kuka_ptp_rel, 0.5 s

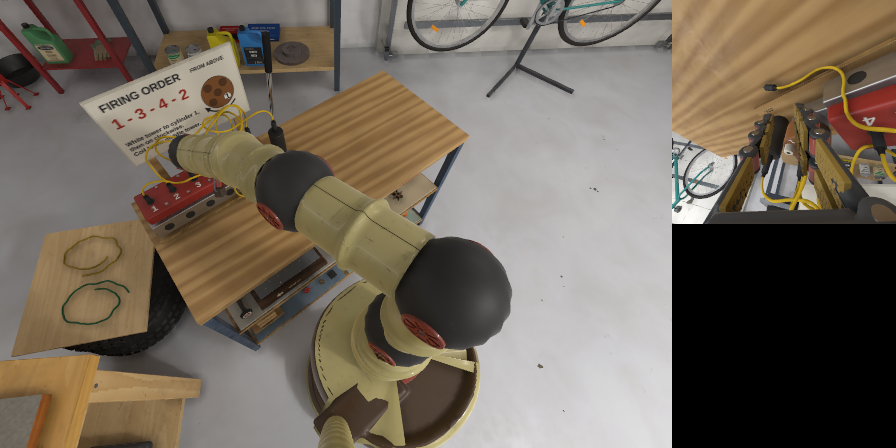R joints -12 -2 89 37 -39 54 69, 676 -9 181, 25 -47 -85, 60 76 -25, 26. Torso joints 264. Base. Camera 29 153 956, 37 -30 -88, -62 -79 0

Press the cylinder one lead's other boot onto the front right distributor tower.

PTP_REL {A1 7.94, A2 2.64, A3 -1.53, A4 -2.11, A5 13.77, A6 -2.00, A7 12.48}
